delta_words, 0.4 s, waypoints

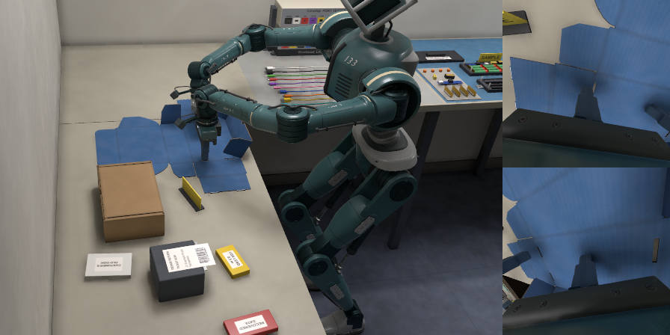R -74 1090 1688, 9 90 -43, -23 44 87, 0. L -55 1070 1536, 1 100 -1, -24 1 97, 0. Base. Camera 1105, 5 58 81, 100 -8 0

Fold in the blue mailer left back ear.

R right 1 down 18 tipaway 1 L left 34 down 7 near 78 tipaway 0 B500500500
